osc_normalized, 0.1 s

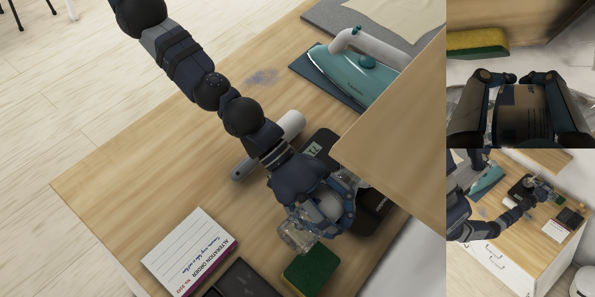R 678 -13 1015, 93 0 -37, 29 63 72, 15, tips 0 -20 142, 11 -3 137, -2 11 138, -9 1 138. Base. Camera 664 -341 1597, -34 44 -83, 73 68 5

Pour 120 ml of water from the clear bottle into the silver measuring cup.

[0.000, 0.000, 0.000, 0.000, 0.000, 0.000, 1.00, 0.000, 0.000, 0.000, 0.000, 0.000, 0.000, 0.000, 0.000, 0.000, 0.000, 0.000, 0.000, 0.000, 0.000, 0.000]
